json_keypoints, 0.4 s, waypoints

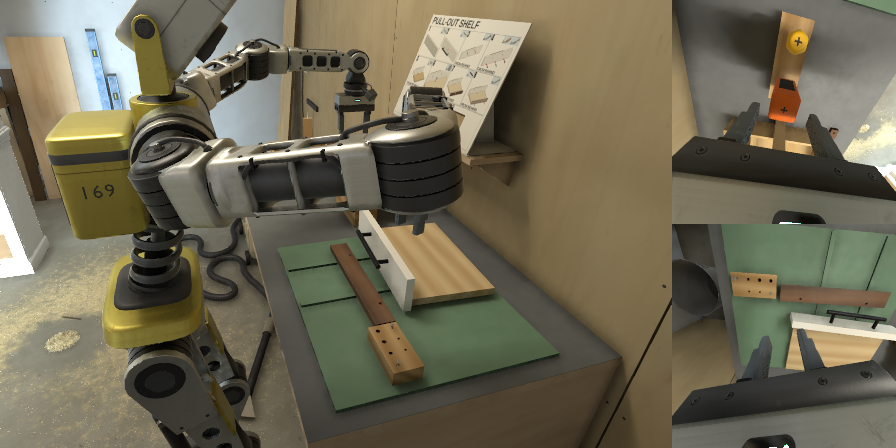R 429 -154 1072, 0 0 -100, -26 96 0, 36. L 542 420 1064, 0 0 -100, -100 5 0, 66. Base. Camera 73 -743 1431, 30 83 -48, 94 -33 2
{"right": {"points": [428.7, -154.2, 1192.0, 436.1, -180.8, 1071.9, 421.3, -126.8, 1072.1]}, "left": {"points": [542.2, 420.3, 1184.1, 499.3, 422.7, 1064.1, 585.0, 418.2, 1064.1]}, "base": [0.0, 0.0, 0.000]}

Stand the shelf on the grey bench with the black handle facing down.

{"right": {"points": [434.9, -134.2, 1182.0, 433.5, -157.6, 1061.0, 443.2, -102.5, 1063.2]}, "left": {"points": [542.2, 420.4, 1184.0, 499.3, 422.8, 1064.0, 585.0, 418.3, 1064.0]}, "base": [0.0, -0.1, 0.000]}
